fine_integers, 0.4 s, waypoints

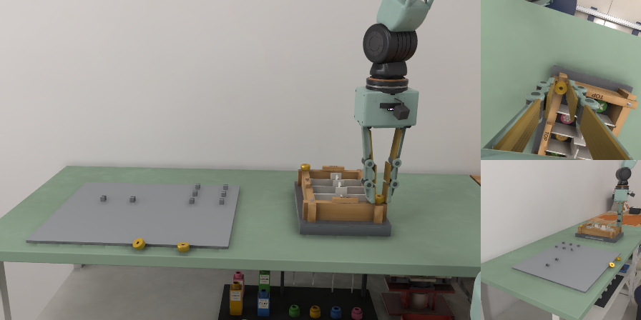R 420 -145 103, -1 0 -100, 71 71 -1, 24. Base. Camera -93 950 530, 62 -73 -29, -76 -65 0
42016,-14489,10271,-12031,-28946,74,2434,0,0,0

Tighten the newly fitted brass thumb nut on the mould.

42073,-14441,10281,-20726,-23503,42,0,1,1,1
